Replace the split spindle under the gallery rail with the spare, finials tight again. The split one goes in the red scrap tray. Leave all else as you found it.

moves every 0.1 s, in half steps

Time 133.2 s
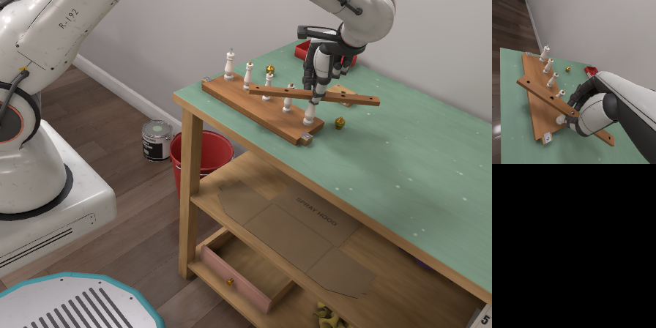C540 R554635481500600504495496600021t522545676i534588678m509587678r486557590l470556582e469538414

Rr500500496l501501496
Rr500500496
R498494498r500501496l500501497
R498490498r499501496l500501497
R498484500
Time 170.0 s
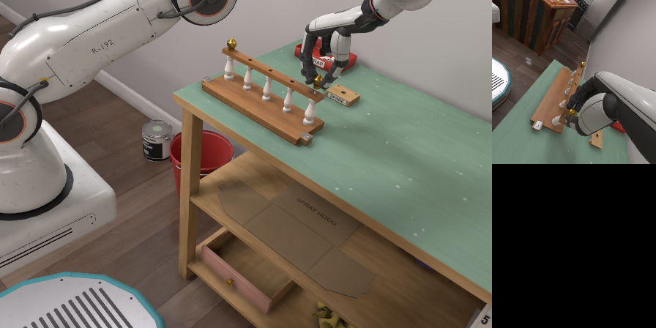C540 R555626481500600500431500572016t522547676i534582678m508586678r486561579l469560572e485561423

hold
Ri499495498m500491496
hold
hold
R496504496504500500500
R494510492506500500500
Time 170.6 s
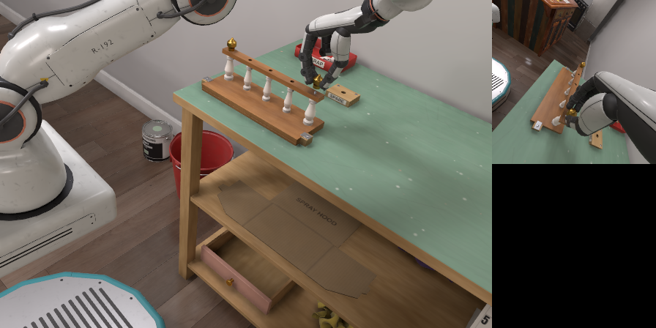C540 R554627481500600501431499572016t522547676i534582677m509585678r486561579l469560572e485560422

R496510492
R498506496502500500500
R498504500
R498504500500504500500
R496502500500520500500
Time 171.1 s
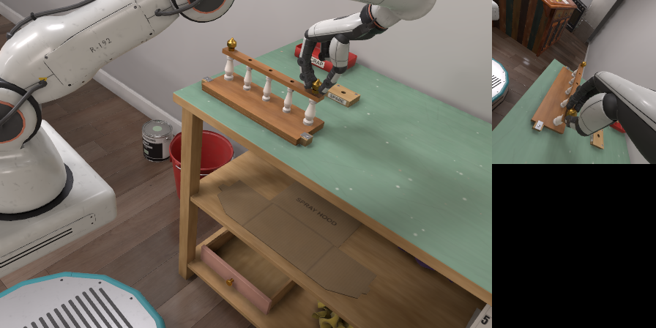C540 R554629480500600503432498573016t522546676i534581677m509585678r486561579l469560572e484559421

R496502500500536500500
R496502500500550498500
R494502500500560498500
R494502500500566498500
R496502500500566498500
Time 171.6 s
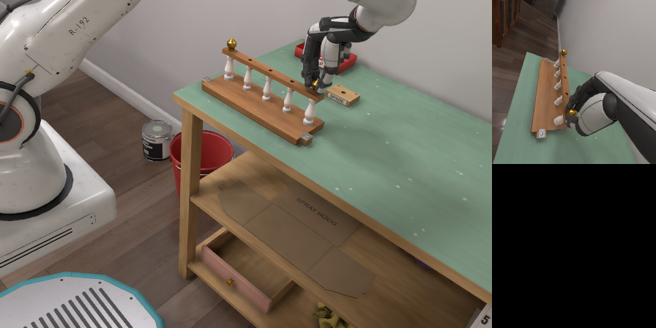C540 R554629480500600502467498594015t521546676i534581677m509585678r486561579l469560572e473542416

R496502500502562498500
R496502500502554498500
R496496498500532498500
R496490498
R496490498500502498500
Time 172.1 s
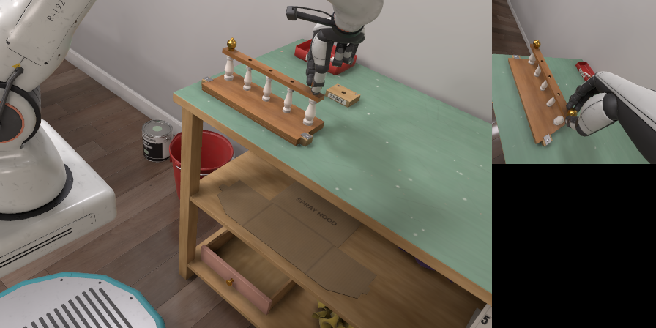C540 R554629481501600502511498599016t521547676i534581677m509586678r486561579l469560572e462532413

hold
hold
Ri499496499m499489495
R498494500t501509497i499497499m500492496
R500498502498500502500t500503499i500499500m500497499
R502502504496500504500t500499500i500501500m500501500
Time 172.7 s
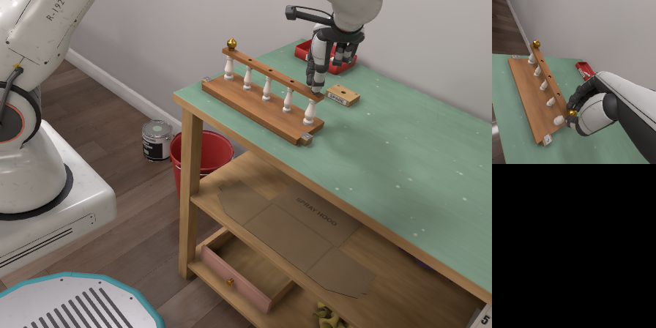C540 R554629481501600501512498599016t521546676i534582677m509586678r486561579l469560572e463532413

R502502506t500499500m500502500
R502502508t500499500i500502500m500503500
R502500510t500499500i500503500m500503500
R500500514t499497499i500508500m500506500r500499502l500499502
R492500520t499496499i500510500m500507500r500496505
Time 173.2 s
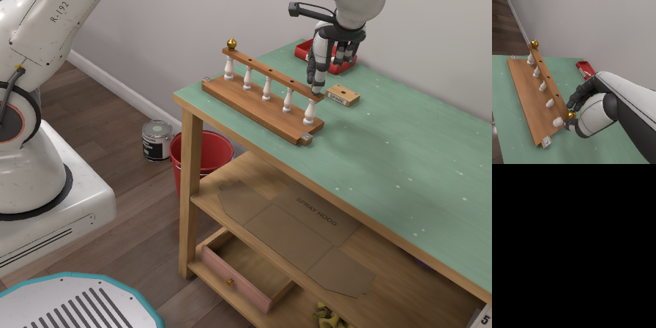C540 R555629483500600500512500599029t522538677i534586677m509591678r486560580l468559572e464534414

R486502524t499498499i500509501m500505500r500497509l501497507
R486500526r500499506l502496506
R488498526t502506499r500500504l501498507
R498500524t502511499i500501500r500500503l501499506
R506500522t500514498l500501504
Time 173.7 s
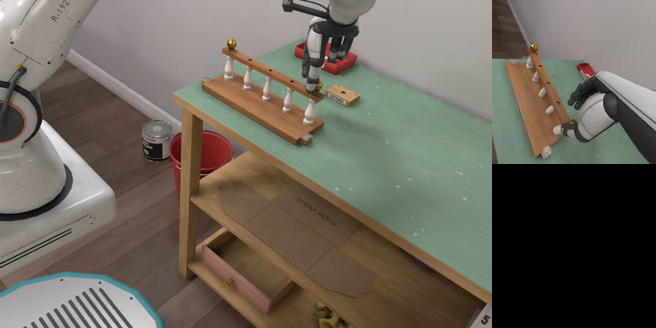C540 R552629488500600500512500599048t523526677i534595678m509595678r486557588l469555581e463534416

R516498516t497516498r500500503l501500503
R524498510t493516498r500500503
R526498498t489512498r500500503
R526498488t487504499
R518500478t488496501
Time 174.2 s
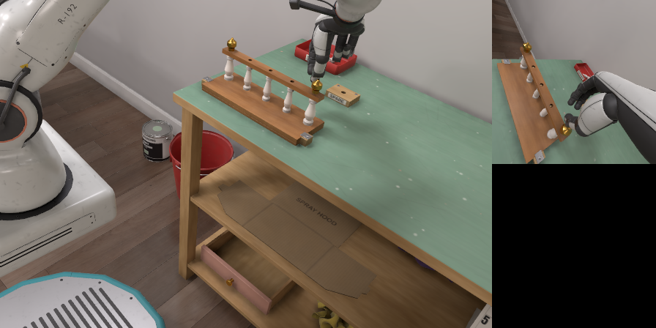C540 R556629492500600500512500599024t525550674i534595678m509595678r486557593l470555585e467537418

R510504472t491490502
R500502472t495485503
R490504474t499481504
R480504480t504480504
R474502488500500502500t508483503
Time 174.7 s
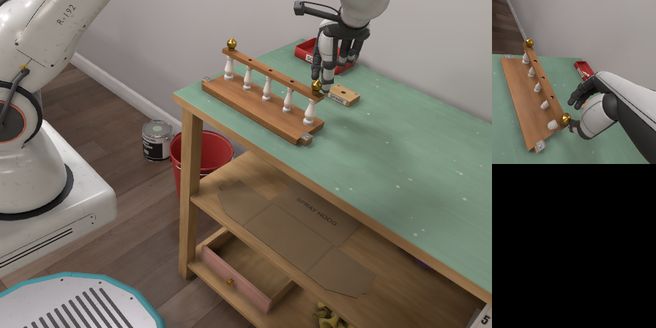C540 R557629485501600500511500599037t510537676i534595678m509595678r486557593l470555585e466536415

R472500500t511491502
R476500510t510498501
R484500516t507503500
R492498520t504506500
R500498518t501508499
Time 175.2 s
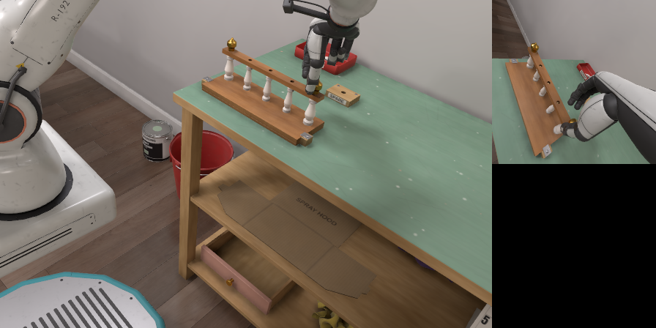C540 R552629488500600500512500599048t525526678i534595678m509595678r486557593l470555585e463534416

R508498518t499510499
R516498514t497511498
R522498508t493513498
R524498496t490511498
R526498486t486506499
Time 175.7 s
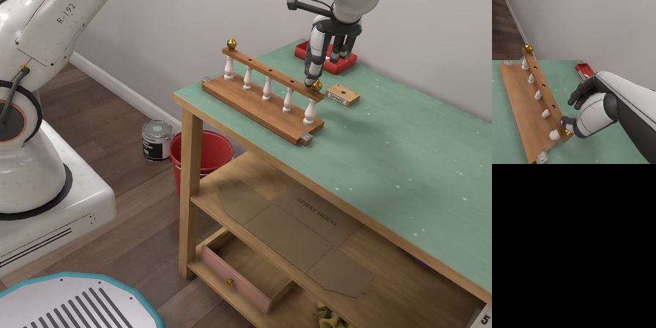C540 R555629492499600500512500599031t531543676i534595678m509595678r486557593l470555585e466537418

R522498478t485499500
R514500472t485492501
R502504468t489485503
R492504470t495480504
R482504478t501478505
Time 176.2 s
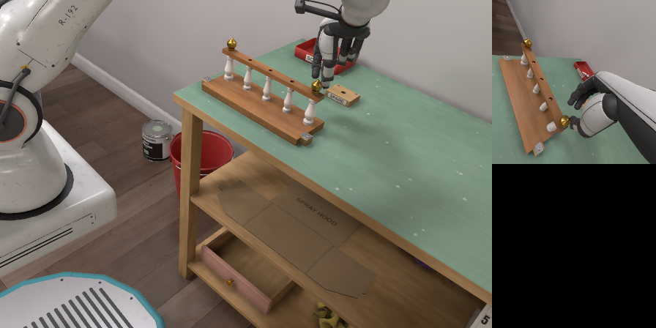C540 R558629487500600500512500599029t510546674i534595678m509595678r486557593l470555585e467536416

R474502488t507482503
R474500498t510491502
R478498508t510498501
R484500516t507502500
R490498518t505506500
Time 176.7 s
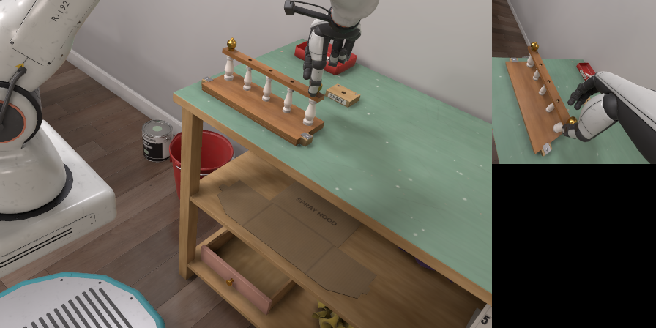C540 R553630487500600500512500599049t521525678i534595678m509595678r486557593l470555585e463534416

R500498518t503509499
R508498518t500511499
R516498514t498513498
R522498508t494514498
R526498498t490512498
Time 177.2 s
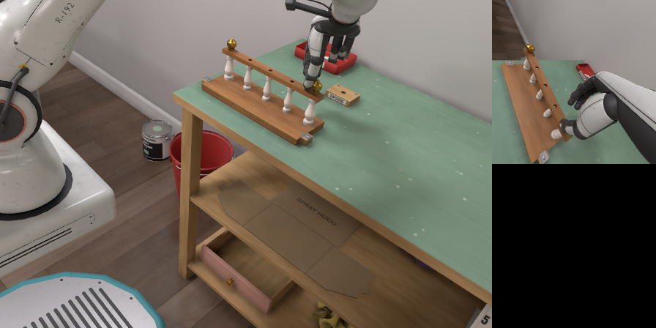C540 R554630492499600500512500599039t532535677i534595678m509595678r486557593l470555585e465536418

R526498488t487508498
Rt485501499
R510502488t486493501
Rt490487502
Rt494484503
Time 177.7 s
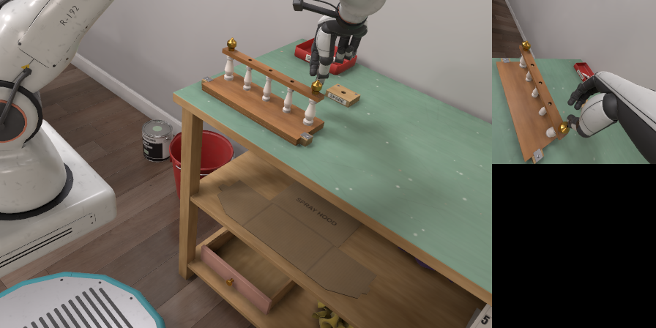C540 R557629491499600500512500599025t517549673i534595678m509595678r486557593l470555585e467538418

R500502492t498483503
Rt501482504
Rt504481504
Rt507482504
Rt509482503
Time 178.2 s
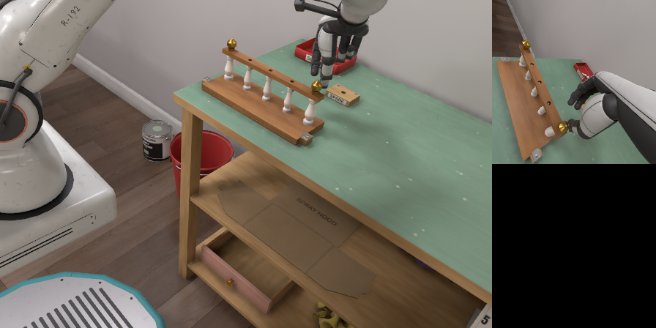C540 R558629491500600500511500599033t512541675i534595678m509595678r486557593l470555585e468538418

Rt511483503
Rt513483502
Rt516486502
Rt517489502
Rt519494501
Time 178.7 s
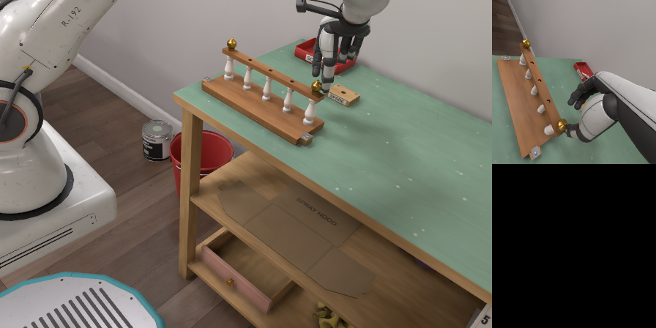C540 R559629490501600500510500599046t513528677i534595678m509595678r486557593l470555585e468538418

Rt519500501
R490504494t520505500
R492504488t518511500
R490504484t517515499
R486500484t512519498
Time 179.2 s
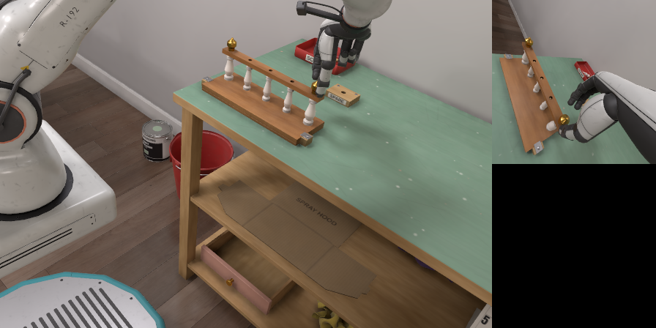C540 R558630487500600500510500599053t528521678i534595678m509595678r486557593l470555585e468537417

R480498488t506520498
R476498494t503519498
R478498502t500517498
R480498508t498514498
R484498514t495509498
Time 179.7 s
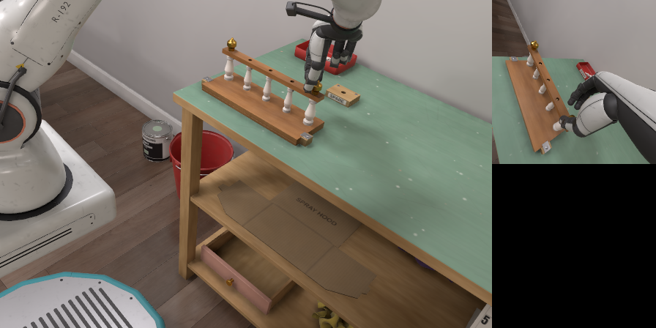C540 R553630486500600500511500599032t534542676i534595678m509595678r486557593l470555585e464534415

R490498518t492504499
R498498518t490500499
R506498518t491494501
R514498512t491493501
R522498506t490493501
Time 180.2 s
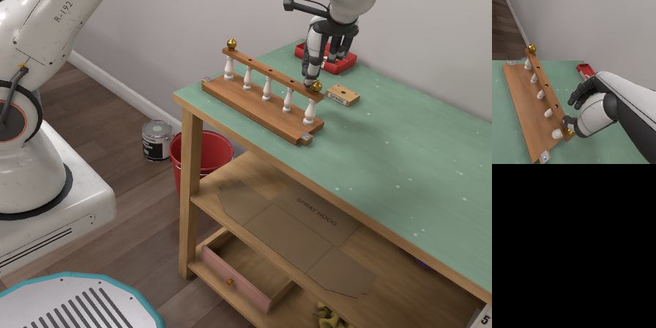C540 R553630491499600500512500599031t528543676i534595678m509595678r486557593l470555585e465535418

R526500496t489493501
R526500486t488491501
R520502474t487488501
R514502468t488483502
R504504466t492478503
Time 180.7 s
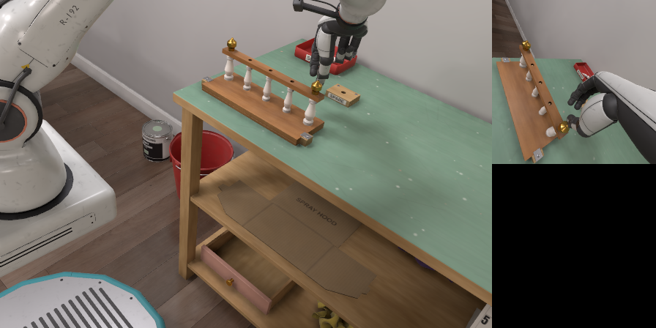C540 R558629490500600500512500599024t516550673i534595678m509595678r486557593l470555585e467537418

R492504468t498475504
R480502478t504482503
R478498490t506493501
R478500498t507508500
R476500504t506512500
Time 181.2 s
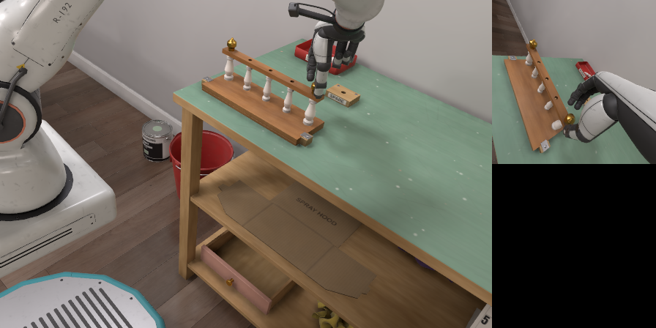C540 R554630485500600500512500599048t517526677i534595678m509595678r486557593l470555585e464534415

R480498512t504512499
R486496520t503511499
R498498526t501512498
R510498526t500512498
R520498520t497511498
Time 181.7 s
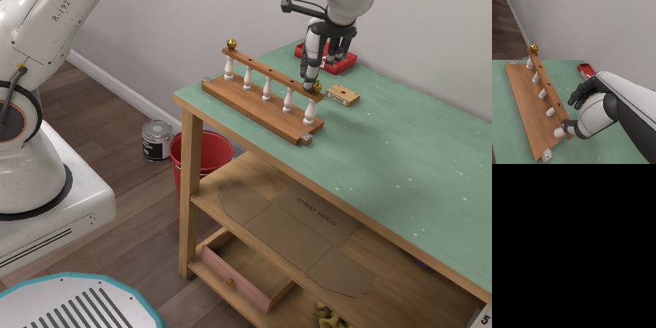C540 R552630490499600500512500599037t526537677i534595678m509595678r486557593l470555585e464535417

R526498508t495507499
R528498496t493503499
R528500486t492498500
R520500478t492494501
R512502470t493490502
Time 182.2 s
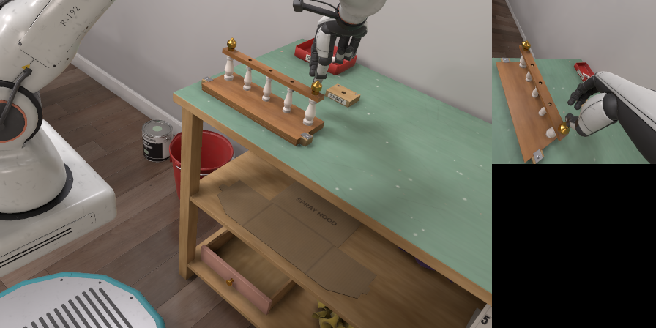C540 R557630491499600500512500599024t523551674i534595678m509595678r486557593l470555585e468538418

R502502466t494485503
R494504466t497481504
R482504472t500476505
R474506476t504471506
R468506472t509467507
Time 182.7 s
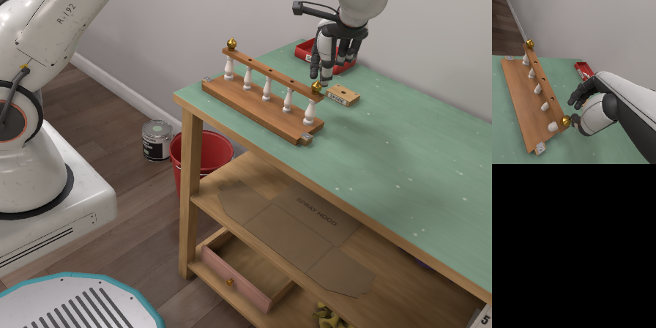C540 R557629487501600501511499599017t509557671i534595678m509595678r486557593l470555585e466535416

R466506466t513462507
R476510466t515458508
R492516474t520460507
R510506492t509499501
Rt501516499
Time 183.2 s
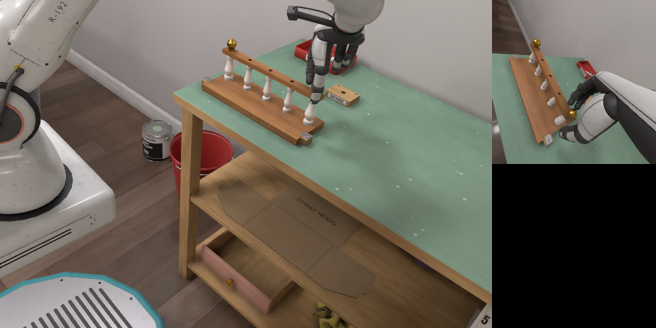C540 R554630481500600500511500599057t524517678i534595678m509596678r486557593l470555585e464533413

Rt498520499
Rt497514499
Rt499504499i500497500m500497500
R500496498t500506500i500494500m500494500
R502494496t500506500
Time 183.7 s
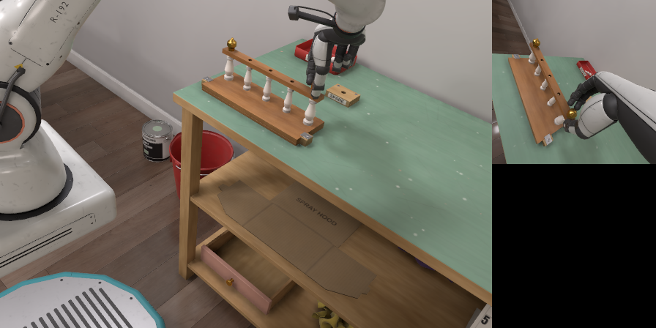C540 R554630481500600500511500599036t522537677i534594678m509594678r486557593l470555585e464534413

Ri500494500m500494500
Rt500506500i500494500m500494500
Rt500506500i500494500m500494500
Rt500506499i500494499m500494499
Rt500502499i500498499m500498499
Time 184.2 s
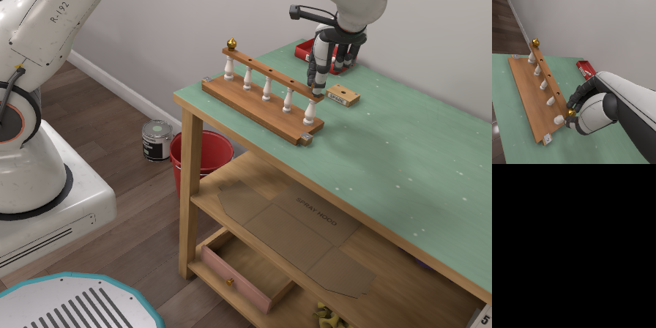C540 R555629481500600500512500599018t522545677i534584678m509585679r486557593l470555585e464534413

Rt501514496i499494498m500494497r500500499l500500498
Rt502528491i497487496m499487494r500500496l500500496
Rt504541484i496481493m499481491l501500496
R498496500500510500500m499481491r500500496l501501496
R498496500500522500500i496481493m499481491r500500496l501501496
R498496500500536498500t505539484r500500496
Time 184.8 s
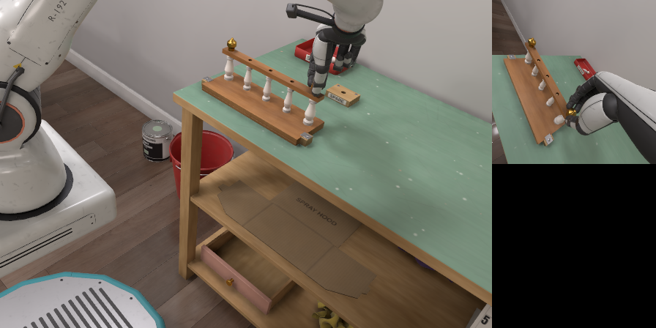C540 R555630481499600500519500598014t520547677i533582678m508584678r486557588l470556579e462532413

R500498500500546498500r500501496l501501497
R500498498500548498500r500501496l500501497
R500498498498546498500t509540484i497482493r499501496l500501497
R500498498498542498500
R502498498498538498500r499501497l500501498
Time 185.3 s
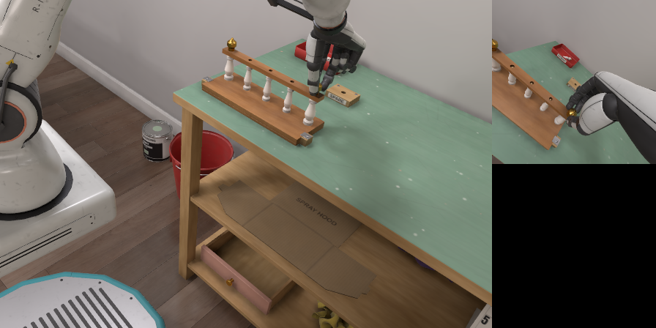C540 R554630481499600500555500584014t517548676i534581678m507584678r486558582l470558575e453526412

R500498498498534498500
R500498496498534498500t513540483m500480490r500502498l500501498
R502498496498530500500
R502498496498528500500
R502498496498526498500t515540484m500479490r499502499
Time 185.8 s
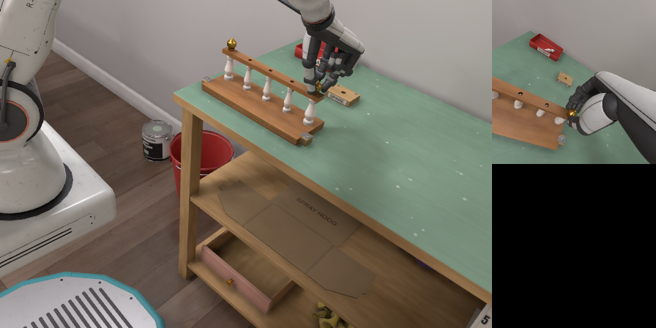C540 R554629481499600501579500561013t515548676i534580678m508585678r486560580l469559572e448524413

R502498496498526498500
R502498494498526500500t517540483
R502498494498526500500
R500498494498526500500t519540483i496484493m498478489
R500498494498528500500
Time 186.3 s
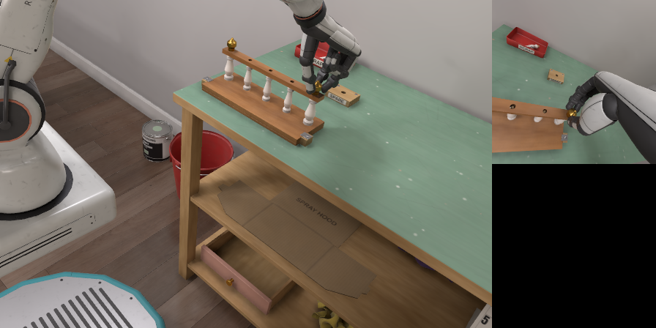C540 R555629481500600501591500542013t514548676i534579677m510585678r485561579l469559572e446523414

R500498494496530500500
R500498494496532500500t521540483m497477489
R500498494498536500500
R502498494498540500500t523540483i495484493
R502498494498540500500
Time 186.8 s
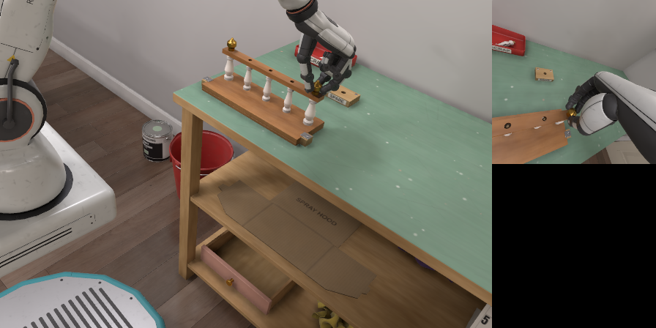C540 R554629481500600501599500514011t514549676i535579677m507584678r485561579l469559572e445524417

R502498492498536500500
R502498492498526500500t524540483i495483493m501479490
hold
R502498492
hold
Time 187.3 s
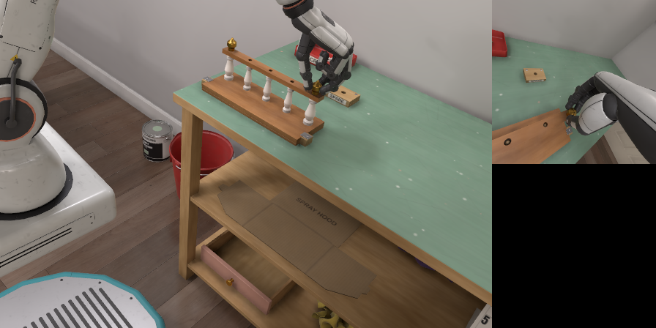C540 R554629481501600501600499498012t519548676i536579677m508585679r485561579l469559572e445524419

Rt517535486i495484493m499480490
Rt508515496i497494498m500492497
Rt499500500i500501500m500501500
R502496492t498499500
Rt496499500i500501500m500502500
Rt498500499i500501500m500502500
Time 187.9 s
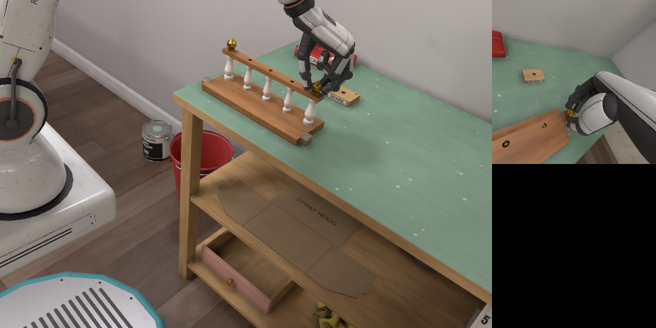C540 R555629481501600501600499497019t519544677i536582678m508586679r485561579l469559572e445524419

Rt499498499i500504500m500505500r500500501l500500501
Rt501493499i499512499m500509499r500499502l500499502
R498498498t502486499i500519499m500513499r500497509l501497508
R498484498500500502500t502484500i498520500m500515500r500498506l501498505
R498466498t501488500i498514501m500512500r501496506l501498508
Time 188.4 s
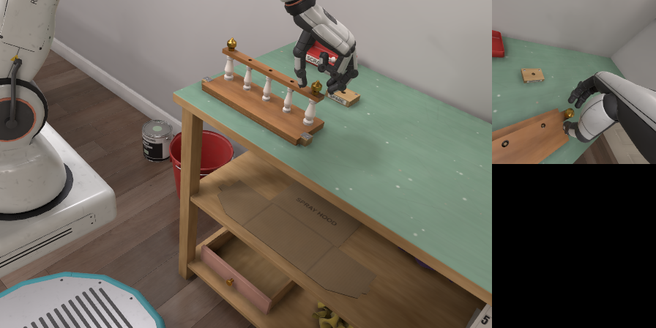C540 R555628481500600500600500496048t521532676i536601677m508600678r485558586l469556578e445524419

R494448496500500496500r501498505l501499506
R486438492502502490500
R476440488504502482500r500500503
R470452482506502476500r499501502
R464460480510502474500r499501502
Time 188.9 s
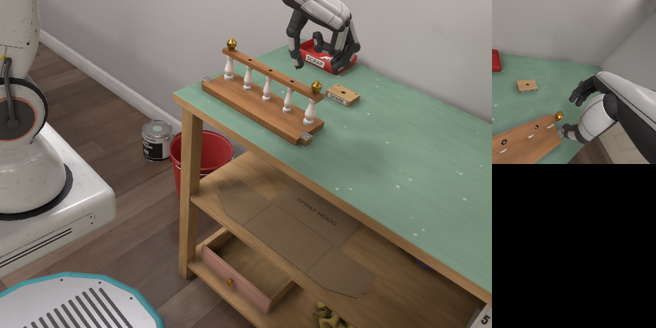C540 R550612478515599505599485495061t521525676i534607678m508607678r486557592l470555584e434519412

R460462477512500474500
R462466475514498476500r500500501
R466470478516498480500
R470474482514498486500
R474478484512498490500
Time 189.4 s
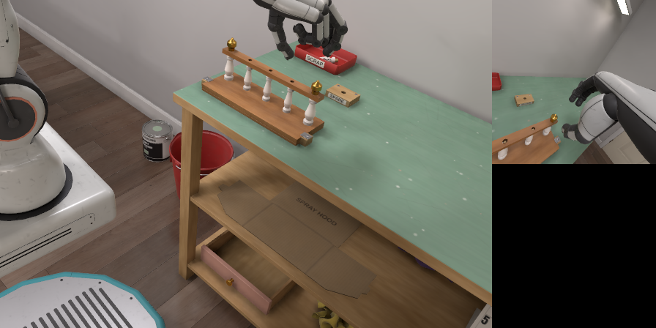C540 R542603473534592518594467493061t521525676i534607678m508607678r486557593l469555584e418515399

R480482486508498494500
R484484488506498496500
R492490494
R496496498
hold
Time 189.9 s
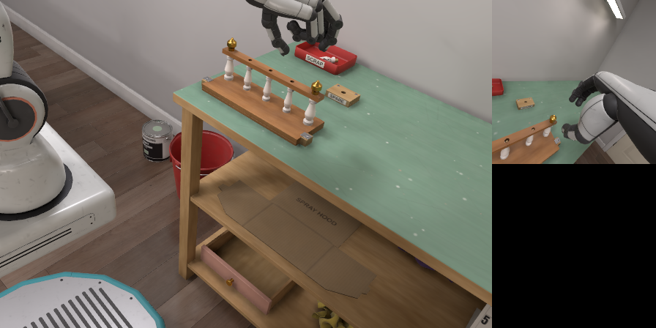C540 R539601471536591522593465493061t521525676i534607678m508607678r486557593l469555584e412514395

hold
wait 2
R502498498
hold
hold
R500500498
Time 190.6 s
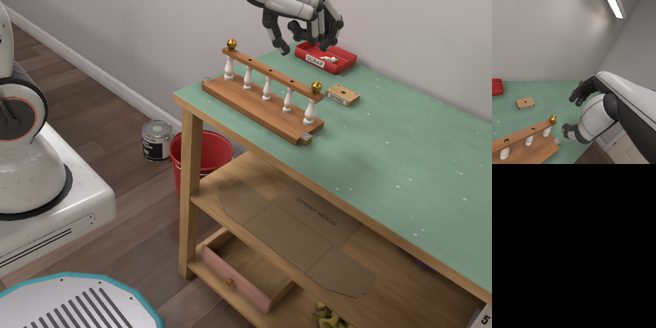C540 R540601471536591522593465493061t521525676i534607678m508607678r486557593l469555584e412514395

hold
hold
hold
hold
hold
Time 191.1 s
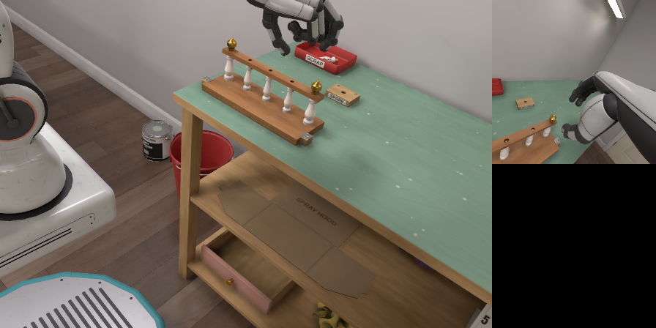C540 R540601471536591522593465493061t521525676i534607678m508607678r486557593l469555584e413514395

done
